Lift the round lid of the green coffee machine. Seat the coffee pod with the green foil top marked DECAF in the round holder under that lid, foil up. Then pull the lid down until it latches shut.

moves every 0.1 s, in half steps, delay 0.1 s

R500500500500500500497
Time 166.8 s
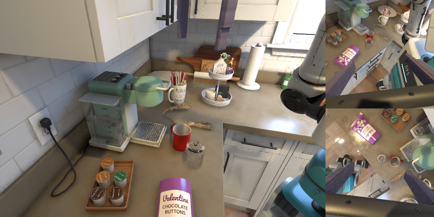C533 R522525359500600500451500587128e586494343 L583522271480562576581467548128e641535195

R497510510499504502500
R495526526500512506491
R492542543499520512500
R487556559497528516486
R485564566499532516500e519498491
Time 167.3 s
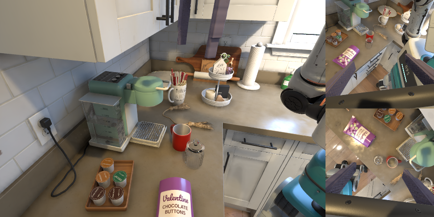C533 R520534368492600499465498594114e590494341 L583522271480562576581467548128e641535195

R486566569499534516494e516498494
R488566569499532516500e510500493
R489564568499532518495e501504488
R489564566499534518500e494508486
R492564564499534516496e493506490
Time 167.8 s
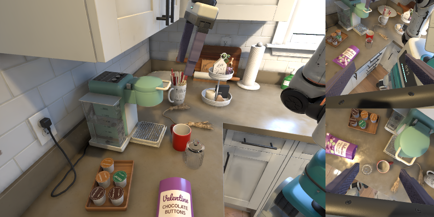C533 R517553387476597502496497600103e591494339 L583522271480562576581467548128e641535195

R494564563501532517500e493504496
R499564562501532517497e482510489
R501554554500528515500e473514486
R500542542500522513500
R498526527500514508500
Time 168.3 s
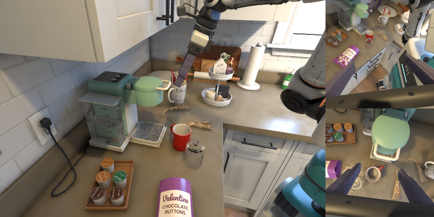C533 R516568402463593510524499597096e587496337 L583522271480562576581467548128e641535195

R501510511
R502502501500502500500
hold
hold
hold
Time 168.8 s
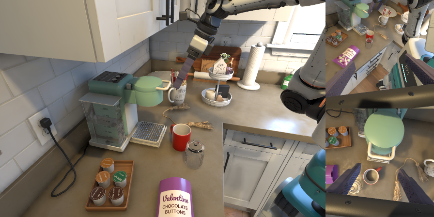C533 R516570404462592510527500596096e586496337 L583522271480562576581467548128e641535195

R493510502504500507461
R487520502505500518500
R483526501507500527500
R480530505508500531500e529490506
R477536506510500530500e516490515
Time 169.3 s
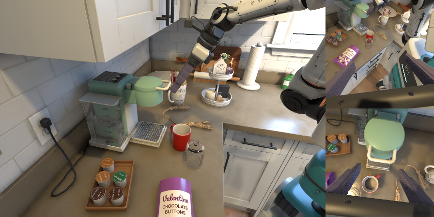C533 R512575404446583515527500596075e591495337 L583522271480562576581467548128e641535195

R475540507509500526500e503488526
R474538509506500516500e479496523
R474528511502500509500e462508510
R481498507502500507500e474512488
R491466502504500509500
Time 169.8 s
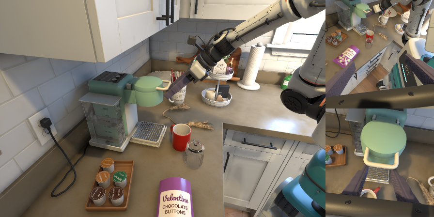C533 R506583407435574519527500596057e586495340 L582522271480562576581467548128e641535195

R494440498504500516500
R487418502506500523500
R477412506507500527500e522506473
R464414510508500529500e509508478
R450418513509500532500
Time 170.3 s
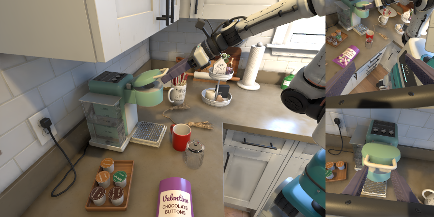C533 R501562408421557522527500596057e592495335 L583522271480562576581467548128e641535195

R441426516509500534500
R432440518509500534500
R430452519509500532500
R439464517509500528500
R454476516506500521500
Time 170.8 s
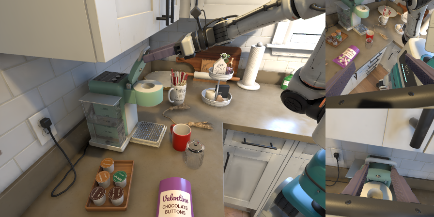C533 R484547413408530526527500596057e582498336 L583522271480562576581467548128e641535195

R474488509504500514500
hold
hold
hold
R522508490499500498500
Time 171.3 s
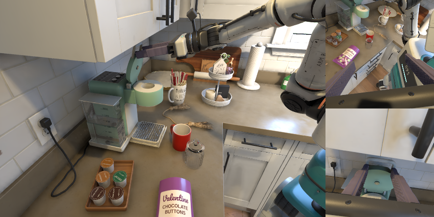C533 R480545414407524526527500596057e578500336 L583522271480562576581467548128e641535195

R543518475499496496500e533492487
R548534451503486490500e537492488
R537552430505476483500e532494489
R518562418504470478500
R501566413505470476500
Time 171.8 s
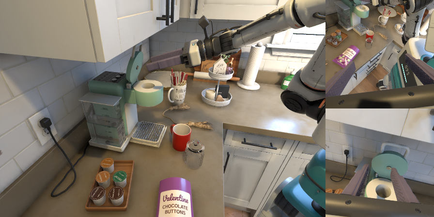C533 R490556399407534512511495599057e585499332 L583522271480562576581467548128e641535195

R486566413505470476500
R476568412505468476500
R466570415504468478500e470510502
R461570420504470478500
R459570426504470478500
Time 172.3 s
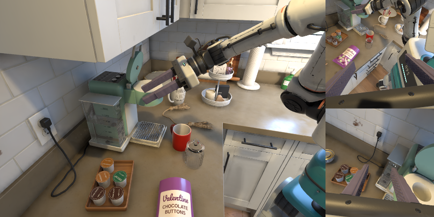C533 R483575375416554489481490598057e579503330 L583522271480562576581467548128e641535195

R458574429506470479500
R457578433506470479500
R458580436504470478500
R462584443504470478500e436536521
R468586451504470478500
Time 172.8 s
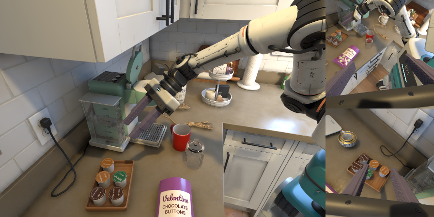C533 R471597357436571470452493587057e562512333 L583522271480562576581467548128e641535195

R474590461506470479500
R482590468506470479500
R490578476503476482500
R496558486501484488500
R500530494502490494500
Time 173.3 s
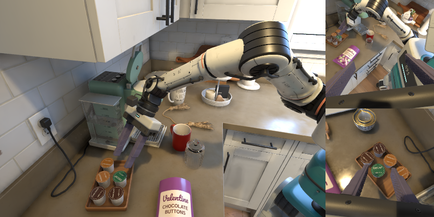C533 R467619349458582460431500573057e547526337 L583522271480562576581467548128e641535195

R501508498
hold
hold
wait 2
R490518493
R483536487e483534493
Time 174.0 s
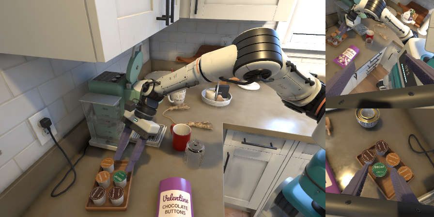C533 R467621349459582460430500572057e546528338 L583522271480562576581467548128e641535195

R483546487e484544485
R486542490e485542487
R492536493
R495528496e492526493
R498516499e496518493
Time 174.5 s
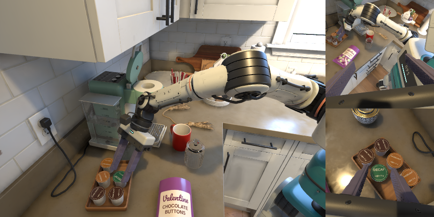C533 R463632346459582460430500572057e542538335 L583522271480562576581467548128e641535195

hold
hold
R502500501500500500497
hold
hold
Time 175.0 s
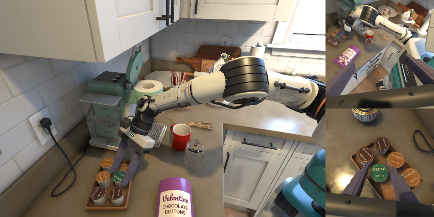C533 R463633346459582460430500572057e542538334 L583522271480562576581467548128e641535195

hold
R500500500500500500497
hold
R500500500500500500497
hold
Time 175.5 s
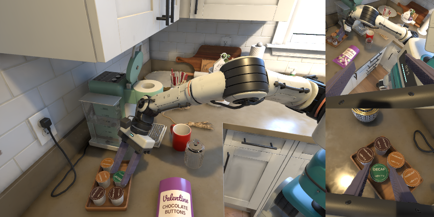C533 R463633346459582460430500572049e542538334 L583522271480562576581467548128e641535195

R500500500500500500497
hold
R500500500500500500497
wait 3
R500478500
R500452500500502500500
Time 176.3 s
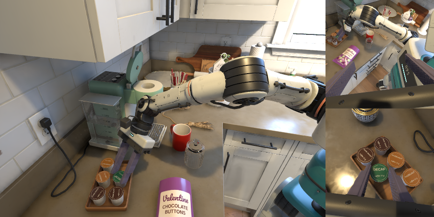C533 R463633346459582460430500572044e543537334 L583522271480562576581467548128e641535195

R502426507499506502500
R504410516499514502500
R509404526499522502500
R515406534499528504500
R520408537499530504500
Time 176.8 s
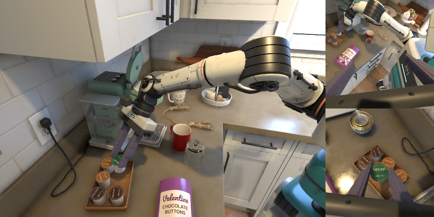C533 R464610350453581466440499580044e552524330 L583522271480562576581467548128e641535195

R524410540499530504500
R528412541499530504500
R531414542499528502500e553462484
R533416545499528502500e556456495
R535418550499530504500e563444512
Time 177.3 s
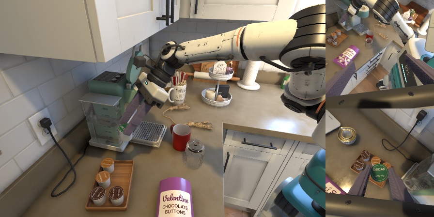C533 R472585362442579480466498594044e567513326 L583522271480562576581467548128e641535195

R538424557499530504500e564446517
R538428563501530504500e557454519
R534438575501532504500e542470512
R534450585499534504500e523486507
R527466591499532504500e504494509
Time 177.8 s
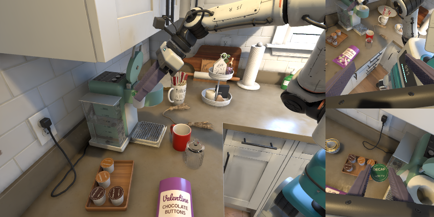C533 R482566380435576498495498600044e580502330 L583522271480562576581467548128e641535195

R521480598499532504500e489494516
R514498602499530502500e476496526
R506512600499526502500e462504529
R501518582501520502500e462508524
R500516558501514502500
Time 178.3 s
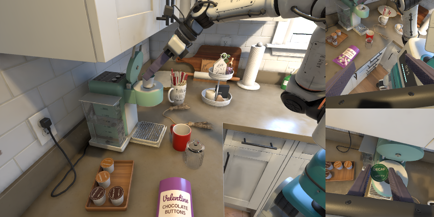C533 R487564407434574515523500597044e574502336 L583522271480562576581467548128e641535195

R499508531501508502500
hold
hold
hold
hold
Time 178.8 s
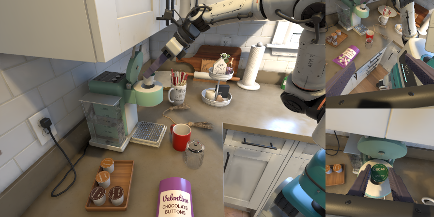C533 R486565412434573519527500596044e572502338 L583522271480562576581467548128e641535195

R498514499497500495500
R498528499497500489500
R496534501498500487500
R496534501497500489500
R496532499497500489500
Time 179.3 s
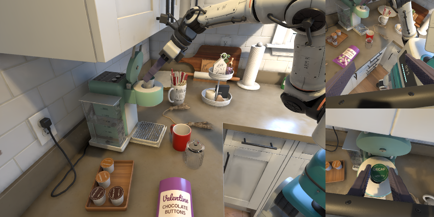C533 R486571412440578518528499596044e567504339 L583522271480562576581467548128e641535195

R498528501496500491500
R498518501497500495500
R500506500499500498514
hold
hold
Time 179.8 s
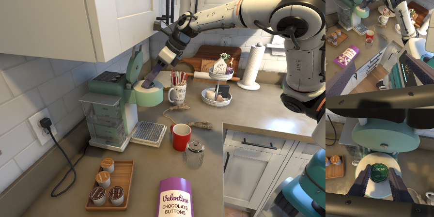C533 R485576412445582516528500596044e564506340 L583522271480562576581467548128e641535195

hold
hold
R500500500
hold
hold
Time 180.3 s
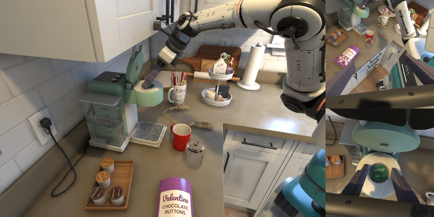C533 R485576412445582516527500596058e564506340 L583522271480562576581467548128e641535195

R507482498501500502500
R516464496502500507510
R516456494505500518500e546476486
R509456496508500529520
R507456498509500532500
R506458500509500532509
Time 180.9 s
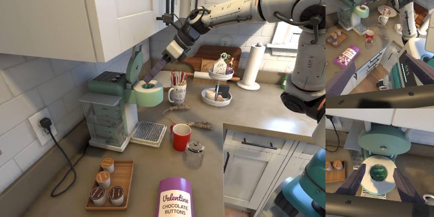C533 R488566411432571520528500596078e576500337 L583522271480562576581467548128e641535195

R504458499509500532500
R502458501509500532508
R498460501509500532500
R493462502509500534500
R489460503509498534500e492508491
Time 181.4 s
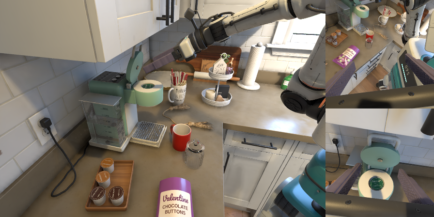C533 R489555411414545525528500596095e584498334 L583522271480562576581467548128e641535195

R484460504509500532500e480514490
R473464507508500529500e465518492
R462468510507500525500
R459480513504500514500
R461490512
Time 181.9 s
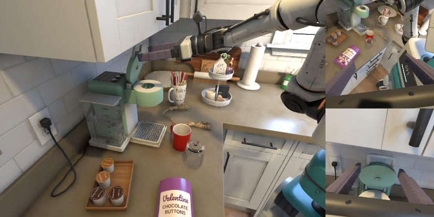C533 R482545414406519527528500596095e575502334 L583522271480562576581467548128e641535195

R477494506
hold
R500500500
R500500500500500500475
hold
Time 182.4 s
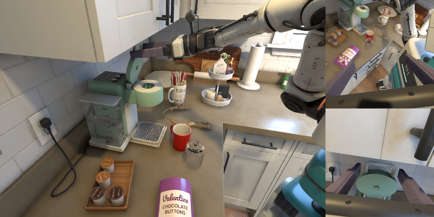C533 R477544415405518527527500596095e573503335 L583522271480562576581467548128e641535195

hold
hold
hold
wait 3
R518508495498500493500
R539516488494500484500
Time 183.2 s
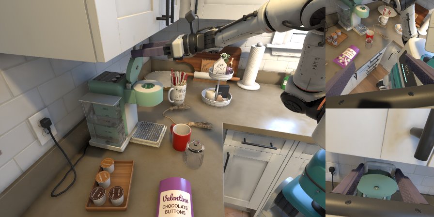C533 R479544414406520527528500596079e575502334 L583522271480562576581467548128e641535195

R557530483493500473500
R564544481491500468500e569470506
R561556483491498466500
R554564485492498464500
R543570488492500464500
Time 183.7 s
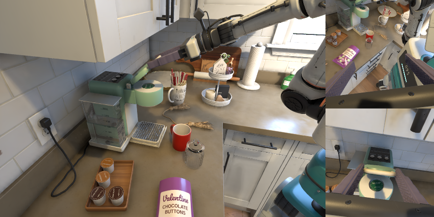C533 R495557410416548524528500596079e590496335 L583522271480562576581467548128e641535195

R532570491491500466500
R522562496493500473500
R513550498496500478500e479504508
R506544500497500482500
R504538499498500487500
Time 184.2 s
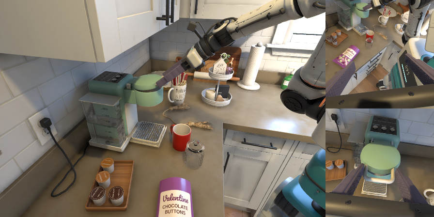C533 R500573408430568520528501596079e586496337 L583522271480562576581467548128e641535195

R502524501500500492500
hold
R502508501501500496500
hold
R502508501501500496522
R502506501
R502504501
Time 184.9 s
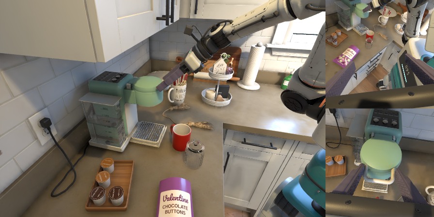C533 R500575408431570519527501596078e584496338 L583522271480562576581467548128e641535195

hold
hold
hold
R502496499500500500521
R514488496499500496500
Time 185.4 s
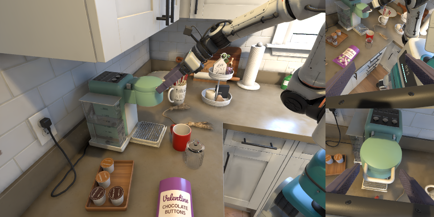C533 R501575408432571519528500596121e584497337 L583522271480562576581467548128e641535195

R529478492497500489507
R539468486495500480500
R544462486491500472500
R543460488491500468500
R543460490491500466500
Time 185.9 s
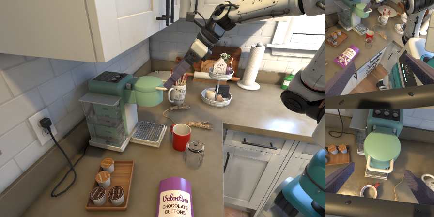C533 R511566405448584515527500596128e585499331 L583522271480562576581467548128e641535195

R541460489489500466500
R540462491491500468500
R533468493491500472500e490494520
R525476493494500479500
R514488496497500489500
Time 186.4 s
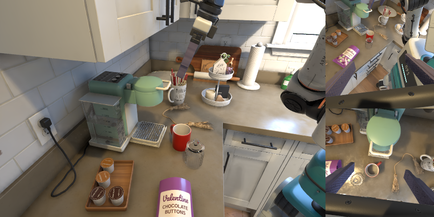C533 R521556402472596508528500596128e582499335 L583522271480562576581467548128e641535195

hold
R500500500
hold
hold
hold
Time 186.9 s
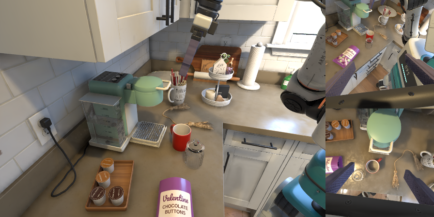C533 R521556402474596508527499596128e582499335 L583522271480562576581467548128e641535195

hold
hold
hold
hold
hold
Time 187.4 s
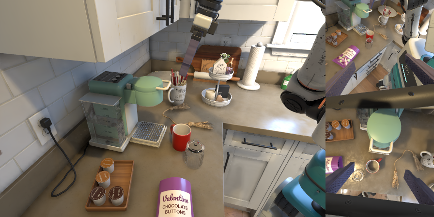C533 R521556402474596508527500596128e582499335 L583522271480562576581467548128e641535195

hold
hold
hold
hold
hold
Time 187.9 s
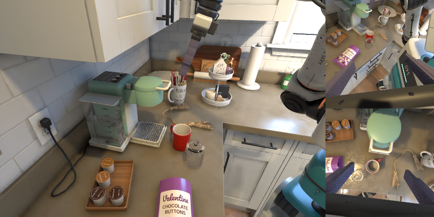C533 R521556402474596508527500596128e582499335 L583522271480562576581467548128e641535195

done
